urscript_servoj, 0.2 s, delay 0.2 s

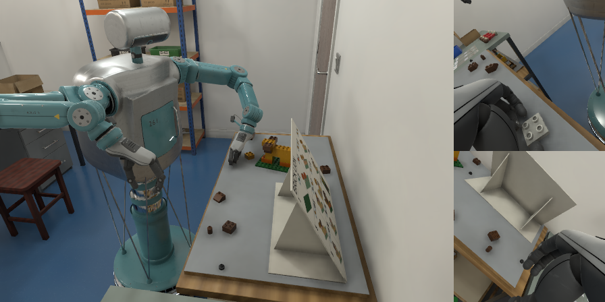R joints 59 111 -45 137 91 -50 21, 373 -370 226, 0 0 -100, 97 26 0, 43, tips 15 18 125, 21 76 125, 4 76 125. L joints 78 55 -95 109 104 -48 -43, 380 158 13, -18 -1 -98, -7 100 0, 27, tips 16 -18 106, 16 -76 107, 6 -44 75. Torso joints 270. Base. Camera 855 -857 659, -40 79 -47, 90 43 -4
servoj([1.0245, 1.9288, -0.7877, 2.3882, 1.5826, -0.8670, 0.3713]) # right
rq_move(139) # right
set_thumb([0.015, 0.018, 0.125]) # right
set_index([0.021, 0.076, 0.125]) # right
set_middle([0.004, 0.076, 0.125]) # right
servoj([1.3527, 0.9650, -1.6609, 1.9002, 1.8186, -0.8367, -0.7485]) # left
rq_move(183) # left
set_thumb([0.016, -0.018, 0.106]) # left
set_index([0.016, -0.076, 0.107]) # left
set_middle([0.006, -0.044, 0.075]) # left
set_torso([0.270])
set_base([0.000, 0.000, 0.0000])

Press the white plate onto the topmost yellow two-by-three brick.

set_middle([0.004, 0.077, 0.125]) # right
servoj([1.3533, 0.9665, -1.6611, 1.9019, 1.8175, -0.8367, -0.7476]) # left
rq_move(202) # left
set_thumb([0.017, -0.022, 0.106]) # left
set_index([0.017, -0.070, 0.107]) # left
set_base([0.000, 0.000, -0.0002])
